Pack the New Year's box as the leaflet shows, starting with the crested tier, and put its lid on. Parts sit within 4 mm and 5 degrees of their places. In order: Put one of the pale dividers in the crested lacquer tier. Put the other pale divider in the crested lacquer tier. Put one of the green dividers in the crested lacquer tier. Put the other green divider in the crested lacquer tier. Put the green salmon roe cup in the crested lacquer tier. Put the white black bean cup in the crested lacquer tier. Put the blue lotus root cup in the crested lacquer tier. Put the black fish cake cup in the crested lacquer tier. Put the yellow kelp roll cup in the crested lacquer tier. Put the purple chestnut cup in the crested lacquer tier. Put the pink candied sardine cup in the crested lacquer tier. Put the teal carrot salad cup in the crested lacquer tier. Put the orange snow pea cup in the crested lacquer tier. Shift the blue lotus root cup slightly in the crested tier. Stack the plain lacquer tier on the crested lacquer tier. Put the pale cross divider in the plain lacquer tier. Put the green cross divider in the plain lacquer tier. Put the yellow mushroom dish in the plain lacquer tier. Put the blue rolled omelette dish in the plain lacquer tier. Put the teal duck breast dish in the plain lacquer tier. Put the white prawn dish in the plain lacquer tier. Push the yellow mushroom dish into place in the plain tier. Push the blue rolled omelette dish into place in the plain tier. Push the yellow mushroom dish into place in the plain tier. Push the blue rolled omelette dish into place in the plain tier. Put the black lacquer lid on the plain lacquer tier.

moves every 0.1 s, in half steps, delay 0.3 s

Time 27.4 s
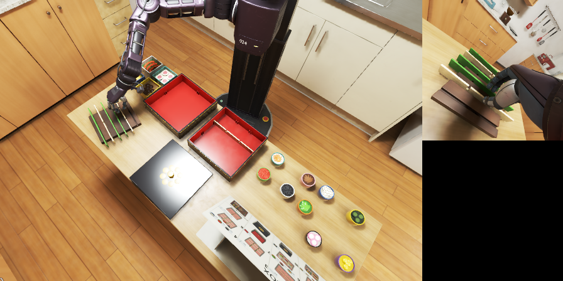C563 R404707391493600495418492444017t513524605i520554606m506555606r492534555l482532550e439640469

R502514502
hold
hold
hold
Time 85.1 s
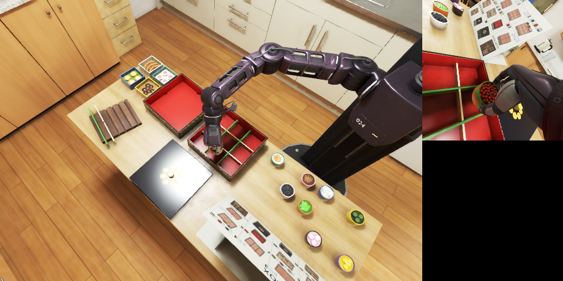C563 R508694342500600500504500400033t513507604i512568605m505538553r491535547l482535543e555644407

R502512500
R502524498
R502534500
R502538500
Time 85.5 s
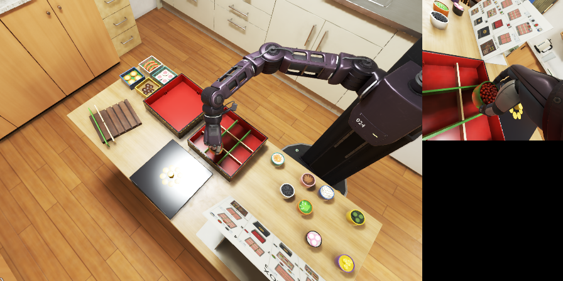C563 R508695342500600501504501400033t513507604i512568605m505538553r491535547l482535543e555645407

R504538499
R504536497
R504532499
R502528500
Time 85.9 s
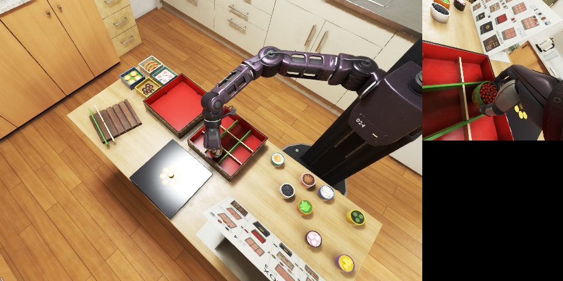C563 R508703342500600501504501400033t513507604i512568605m505538553r491535547l482535543e555649406

R502516500
hold
hold
hold
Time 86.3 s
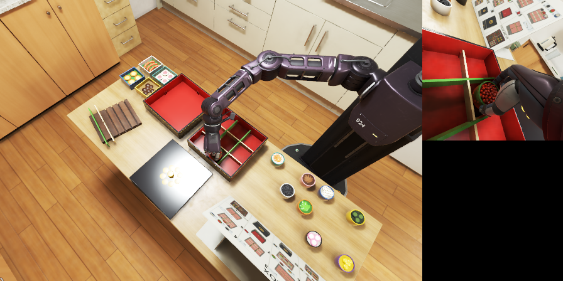C563 R508709342500600501504500400033t513507604i512568605m505538553r491535547l482535543e555652405

Rt500507500i501494500r500501500
Rt499500500i500499500r500500499
Rt500498500i500502500r500499500
Rt500496500i500504500r500499500
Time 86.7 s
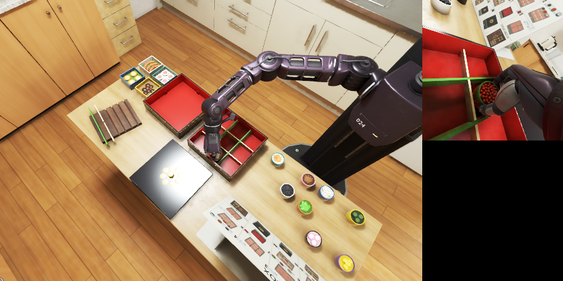C563 R508709342500600501504500400033t512507604i512568605m505538553r491535547l482535543e555652405

Rt501493500i500509500m500499502r500500501l500500501
Rt500495500m500499506r500501504l500499502
Rt500499500i500505500m500498506r500499504l501498505
Ri500501500m500500506r500499503l500499503
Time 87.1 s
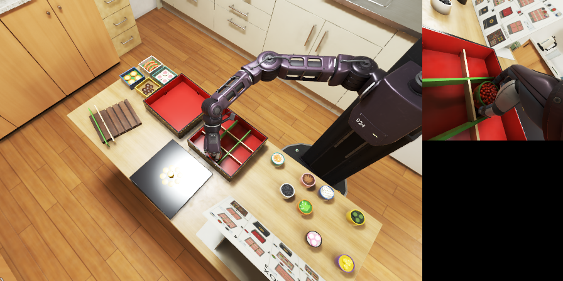C563 R508709342500600500504500400040t512503605i512573605m505537553r491534547l482535543e555652405

R502490500m500500504r500499505
R502472500l500500501
R507448496m500500502r500501503e497470507
R514432491r500500502l500500501e500458512
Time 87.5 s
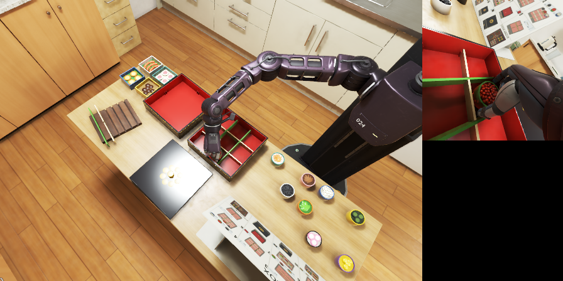C563 R508708342500600501504501400043t512501605i512578605m505536561r492534552l482533546e555652405

R535432481r500500501l500500501e504460520
R563450467l500500501
R584472454l501500501
R596488450l501500501
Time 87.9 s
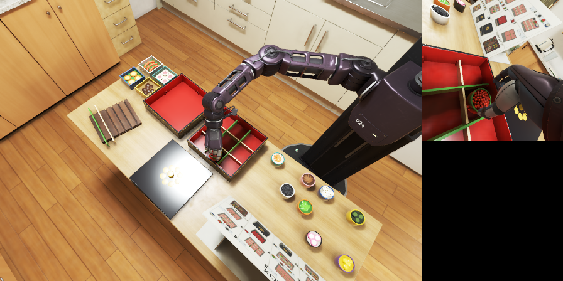C563 R511696340500600501504501400043t512501605i512578605m505536562r492534555l481533548e556645408

R599496447l500500501
R597498447l500500501e499484496
R595498448l500500501e497482486
R597500447e496482480
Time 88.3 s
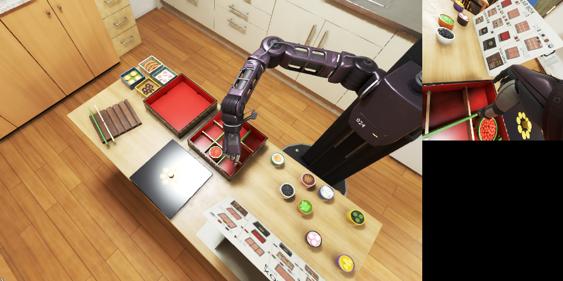C563 R530693330500600501504501400043t512501605i512578605m505536562r492534556l482533549e557641411

R599502447e496478468
R595500448e494478462
R594502450
R592504450
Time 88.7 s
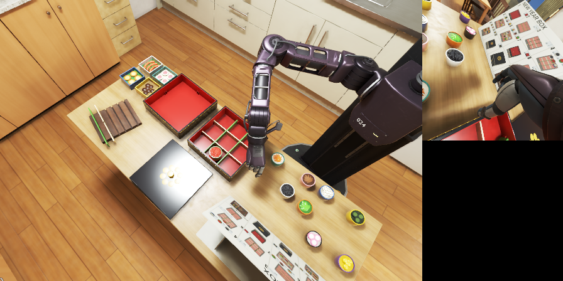C563 R549693320500600501505501400043t512501605i512578605m505536562r492534556l482533550e556636407

R586512454
R579520457
R561528469
R539532480
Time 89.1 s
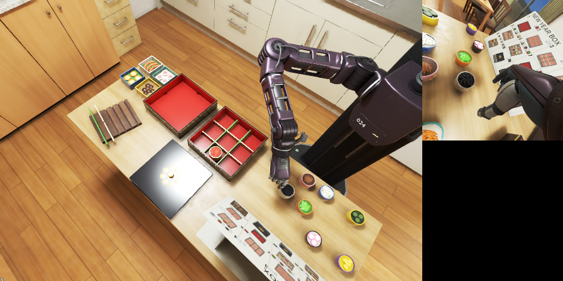C563 R568694310500600501505501400043t512501605i512578605m505536562r492534556l482533550e555634396

R520526490
R507514496
hold
hold
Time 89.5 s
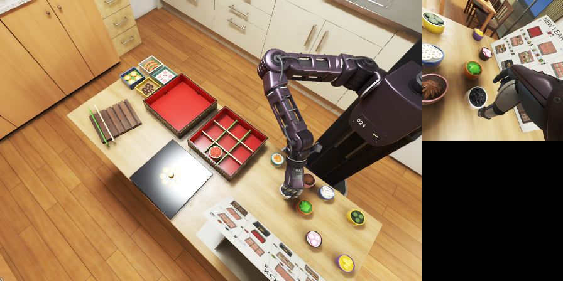C563 R577701305500600501504501400043t512501605i512577605m505536562r492534556l482533550e554638389

hold
R502512500e500504498
R502526500e499512496
R502538500498500500500e499524496
R502542498e499532496
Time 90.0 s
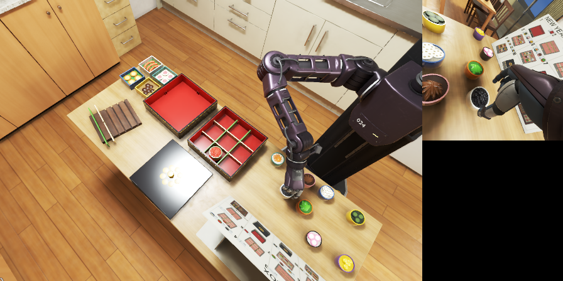C563 R577702305500600501504501400043t512501605i512577605m505536562r492534556l482533550e554638389

R502538500e499528496
R502530500e499522496
R502516500e500510498
hold
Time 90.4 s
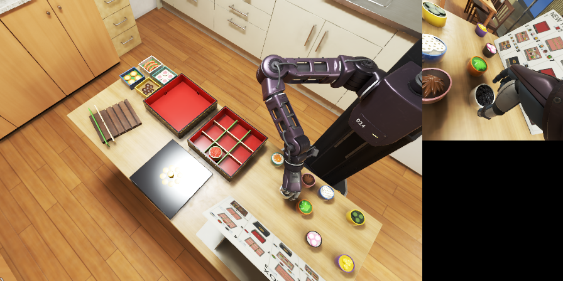C563 R577709305500600500504500400043t512501605i512577605m505536562r492534556l482533550e554644388

hold
hold
Rt500504500i500495500
hold
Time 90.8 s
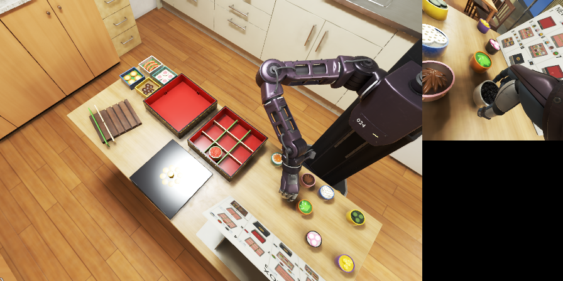C563 R577712305500600500504500400042t512502605i512577605m505536562r492534556l482533550e554645387

Rt500504500i500495500
Rt500504500i500495500
Ri500495500
Rt500503500i500495500
Rt500501500i500498500
Rt501505500i501494500m500500499r500500499
Rt501510499i501490499m500500497r500500497l500500498
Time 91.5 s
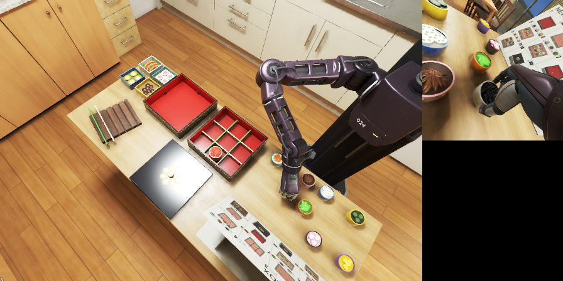C563 R577712305500600500504500400033t512507605i512570605m505536562r492534555l482533550e554645387

Rt501512499i501488499l501500498
R502490500t500514499i501487499m500500497
R502472500m500500497r500500498l501501498
R491452504r500500498l500500498
R470440514i501487498m500500497r500500498l500500498
R444440526
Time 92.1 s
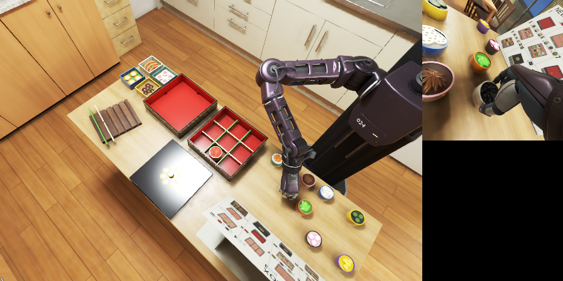C563 R577710305500600500504500400032t512508604i513569605m505536558r492534552l483533547e554643388

R424452536t501513499m500500497r500500498l500500498
R412462541
R406470542
R406472542m500501499r500501498l500501499
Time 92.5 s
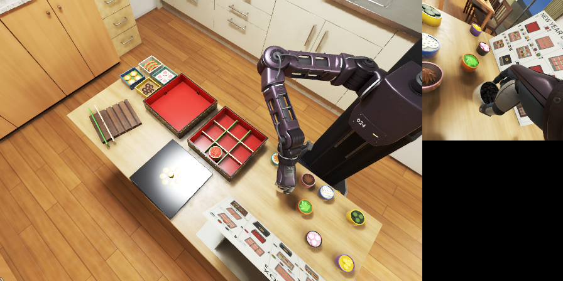C563 R566699310500600500504500400032t512508604i513568605m505536555r492533550l482533545e554636396

R407474544
R411476543
R412480541
R414486538e501504506
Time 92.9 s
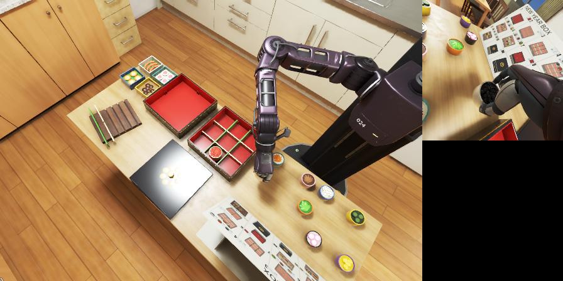C563 R546693319500600499504499400032t513508604i513568605m505537553r492534548l482534544e556637406

R422496537
R439510529
R461522518
R481522508
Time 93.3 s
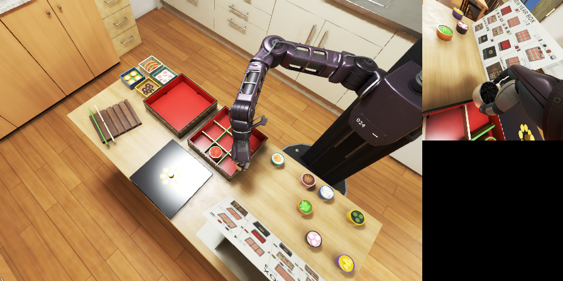C563 R528690327501600499504499400032t513508604i512568605m505537553r492534548l482534544e556638408

hold
hold
hold
hold
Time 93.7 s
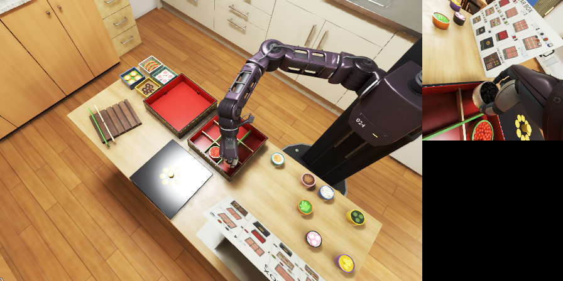C563 R522694329500600500505500400032t513508604i512568605m505537553r492534548l482534544e555642407

R502512500
R504528497
R504536497
R502538498
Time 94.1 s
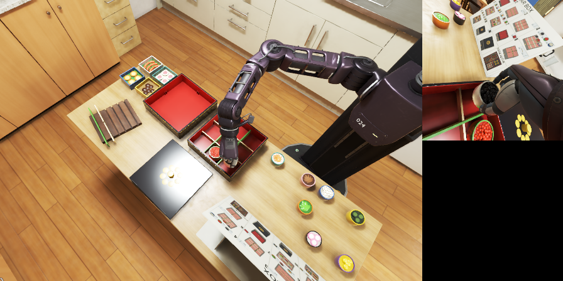C563 R522695329500600500504500400032t513508604i512568605m505537553r492534548l482534544e555642407

R502538500
R502538500
R504534499
R504528499
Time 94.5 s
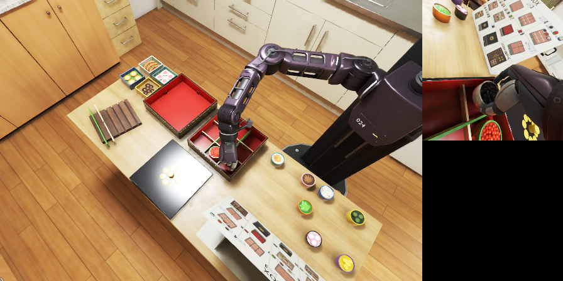C563 R522703329500600500504500400032t513508604i512568605m505537553r492534548l482534544e555646406

R502514500
R502504500
hold
hold
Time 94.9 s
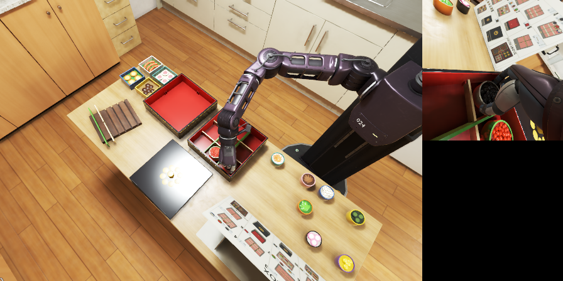C563 R522709329500600500504500400032t513508604i512568605m505537553r492534548l482534544e555649405

Rt500507500i500493500
Rt501500500i500500501
Rt500498500i500502500
Rt500496500i500504500
Rt500493500i500508499m500500502r500500502l500500501
Rm500500505l500500503
Rt500498500i500504500m500500505r500499505l500499502
Rm500500505r500500503l501498503
R502488500m500499504r500500502l501499503
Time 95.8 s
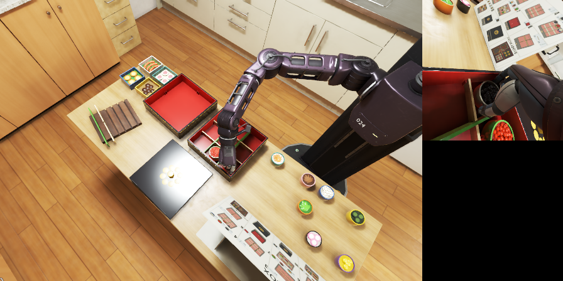C563 R522709329500600500504500400041t513502605i512575605m505537554r492534549l482534544e555649405

R502468500m500499503r500500502l501499502e498476502
R509446496m500500502e499468506
R519428494500498500500r500500502l500500502e502462510
R544432487500492500500r500500502l500500501e505464515
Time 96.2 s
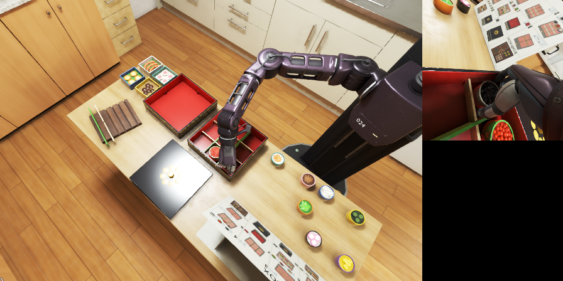C563 R522708329500600500504500400043t513501605i512578605m505537561r492534552l482533548e555647405

R577452478500488500500l500500501
R600474471502484500500
R612488469502482500500
R612498469500482500500
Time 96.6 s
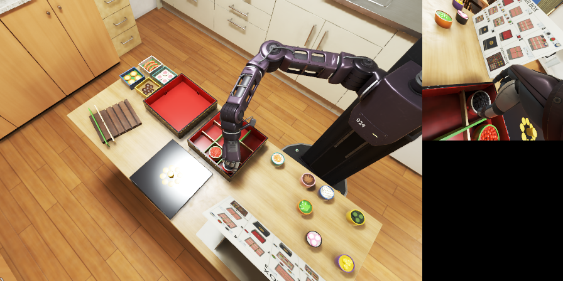C563 R528695327500600500508500400043t513501605i512577605m505537562r492534555l482533549e556640408

R612500467500482500500
R612500467500482498500e497482474
R612500469500482498500
R612500469500482500500
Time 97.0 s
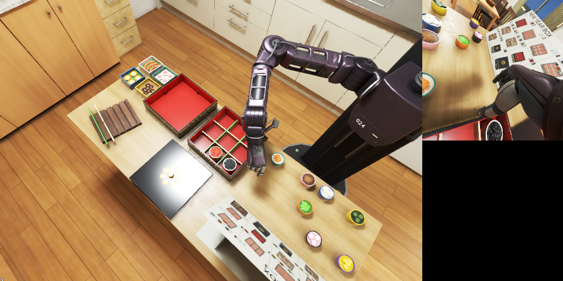C563 R550693321499600500520500402043t513501605i512577605m505537562r492534555l482532550e556637407

R612500469500482500500
R610500467500482498500
R610500467500482498500
R610502469500482500500
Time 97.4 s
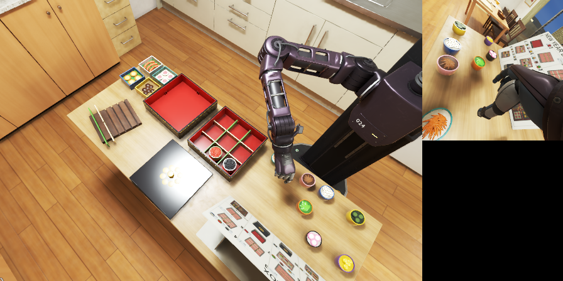C563 R574693315499600500533501406043t513501605i512577605m505537562r492534555l482532550e555633398

R610504469500484500500e505488417
R602510471500484500500e508492419
R592518473500486498500
R571528479500488498500
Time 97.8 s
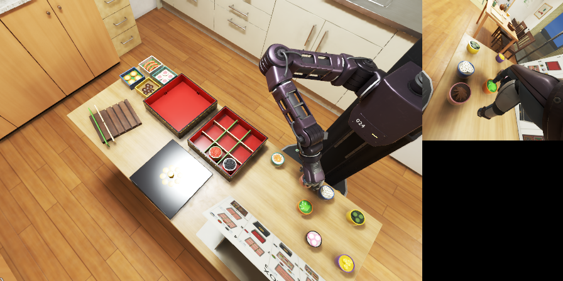C563 R596693309499600500545501410043t513501605i512577605m505537562r492534555l482532550e555631383

R547534488
R525528495500496500500
R510514498
hold
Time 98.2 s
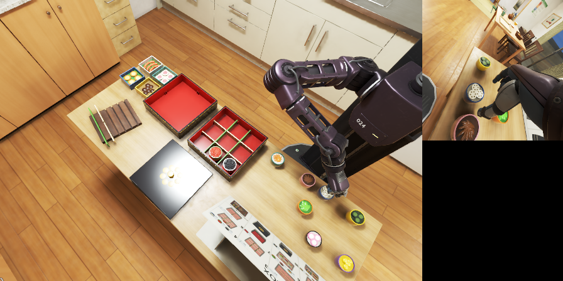C563 R613698304500600500553500415043t513501605i512577605m505537562r492534555l482532550e557635369

hold
hold
R502514498
R502528498
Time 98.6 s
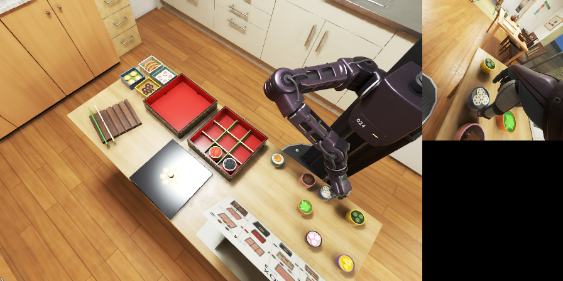C563 R615701304500600500554500416043t513501605i512577605m505537562r492534555l482532550e558636368

R502538498
R502542498
R502538498
R502530498498500500500
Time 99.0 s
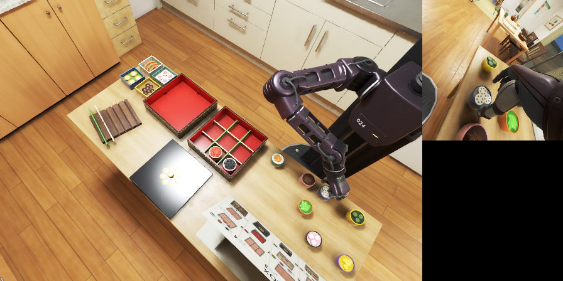C563 R615705303500600500554500416043t513501605i512577605m505537562r492534555l482532550e557640368

R500518500
R500508500
hold
hold
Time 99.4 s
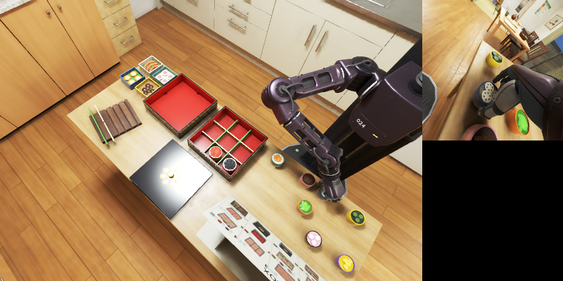C563 R615712303500600500554500416043t513501605i512577605m505537562r492534555l482532550e557646367

hold
Rt500504500i501495500
hold
Rt500504500i500495500
Rt500504500i500495500
Ri500495500
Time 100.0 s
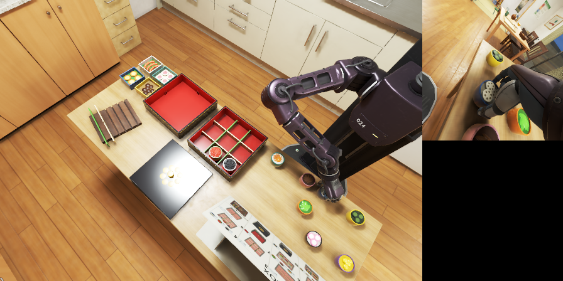C563 R615712303500600500554500416038t513504605i513574605m505537562r492534555l482532550e557646367

Rt500503500i500495500
Rt500501500i500498500
Rt500505500i500494500m500500499r500500499
Rt501510499i501490499m500500497r500500497l500500498
Rt501512499i501488499
R502488500t501514499i501487499m500500497l501500498
R504470499m500500497r500500498l501501498
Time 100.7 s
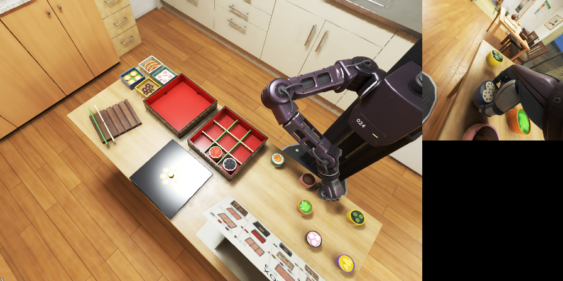C563 R615712303500600500554500416033t513507605i513569605m505537561r492534554l482532549e557646367

R502444500r500500498
R498420500500502500500m500500497r500500498l500500498e500428512
R485408507500508500500e503420526
R466408515500518500500i501487498m500500498r500500498l500500498
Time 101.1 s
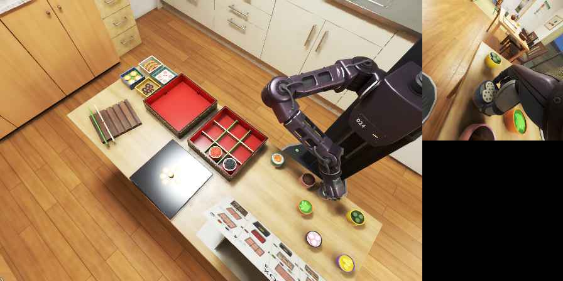C563 R615706303500600500554500416032t513508604i513569606m505537557r492534551l483533546e557642368

R448426525500528500500m500500498r500500498
R433458530500536500500
R425484534502538500500
R425496532502538500500t500513499m500501499r499501499l500501499
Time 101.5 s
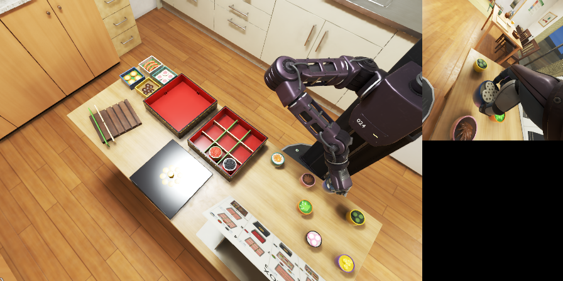C563 R608688306500600499543499410032t513508605i513568605m505537555r492534549l482533544e557628378

R425498532500538500500
R425500532500540502500e503500565
R425500534500540502500
R425500534500538502500r500501499l500501499
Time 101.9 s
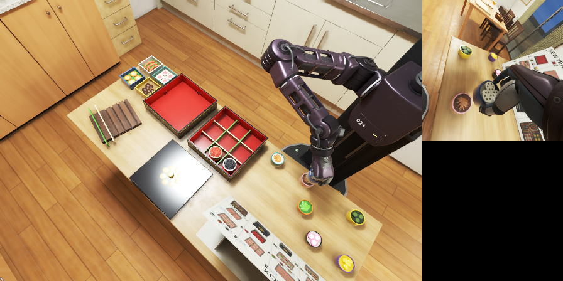C563 R592686313501600499516499401032t513508604i513568605m505538553r492534548l482534543e556628394

R425498532500538500500
R425498532502540500500
R425498532502538502500
R425500534500538502500
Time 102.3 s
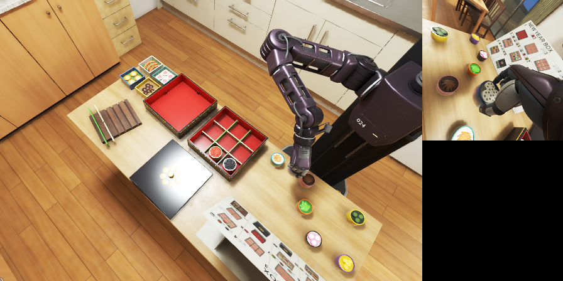C563 R575686320500600499488499401033t512508604i513568605m505538553r491535547l482535543e557630406

R425500534500540502500
R425498534500540502500e510504529
R425498532500538500500e509500525
R425498532500538500500
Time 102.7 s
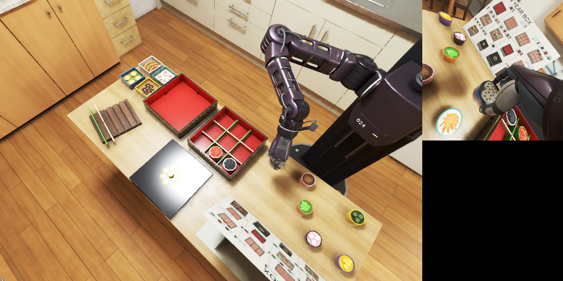C563 R559687327500600500461500408033t512508604i513568605m505538553r492535547l482535543e559632415

R425500532500538502500
R425500532500540502500
R425498532500540500500
R425498534500540500500
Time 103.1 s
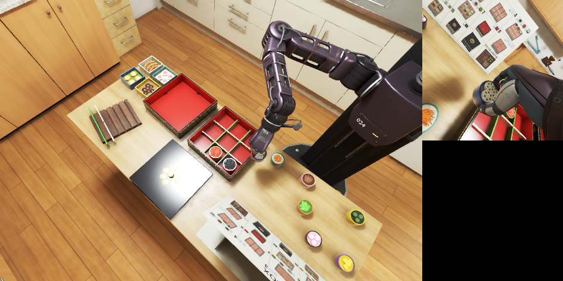C563 R543687334500600500437500422033t512508604i513568605m505538553r492535547l482535543e560632419

R425498534500538502500
R425498534500538502500e499496494
R425498532502538502500
R425496532500540502500
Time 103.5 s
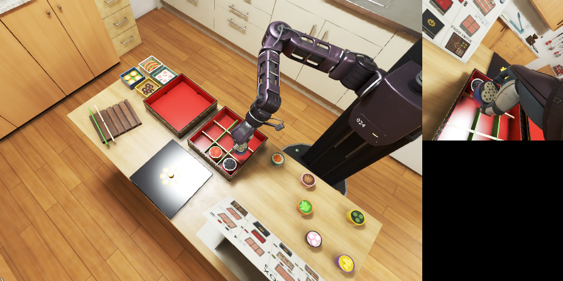C563 R526687341500600500417500444033t512508604i513568605m505538553r492535547l482535543e560634420

R427500531500538500500
R427502531500538500500
R431508531500536502500
R436516527500534502500
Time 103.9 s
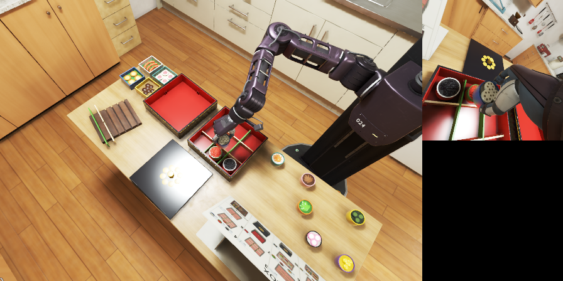C563 R510687348500600500405500469033t512508604i513568605m505538553r492535547l482535543e559633417

R450526523500526502500
R470532512500516502500
R487528507502508502500e495506487
hold
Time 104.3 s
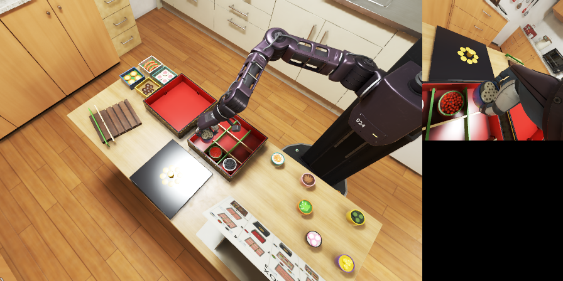C563 R496690353500600500400500492033t512508604i513568605m505538553r492535547l482535543e557636412

hold
hold
hold
R500512502
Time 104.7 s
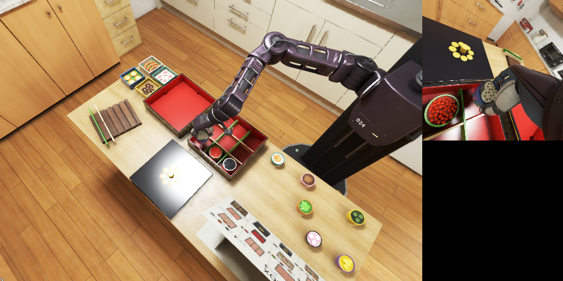C563 R494694354500600501400500495033t512508604i513568605m505538553r492535547l482535543e557636410

R499526504
R501536506
R503536504
R502538502
R502538500
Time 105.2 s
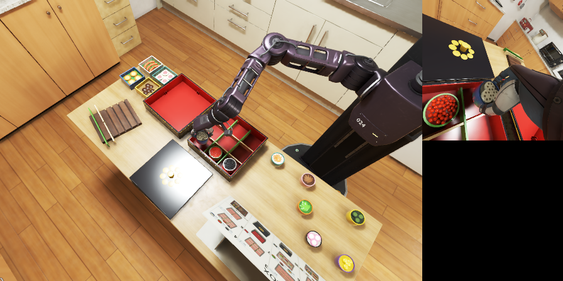C563 R494698355500600501400500495033t512508604i513568605m505538553r492535547l482535543e556638410

R502534500
R502528500
R504514499
R504504499
